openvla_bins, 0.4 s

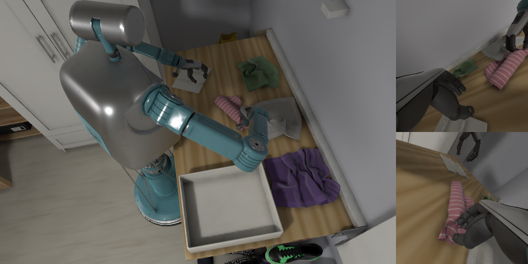R 234 -50 1326, 10 51 85, -19 -83 52, 20, tips 15 30 124, 21 68 125, 4 64 125. L 10 -279 1398, 31 56 76, -89 45 3, 40, tips 15 -19 124, 21 -74 126, 4 -74 126. Base. Camera 1915, -11 -54 -84

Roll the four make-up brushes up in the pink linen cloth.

130 125 120 128 127 135 77 128 125 128 128 128 127 128 131 128 128 128 128 128 128 128 106 128 128 128 128 128 128 128 128 128 128 128 128
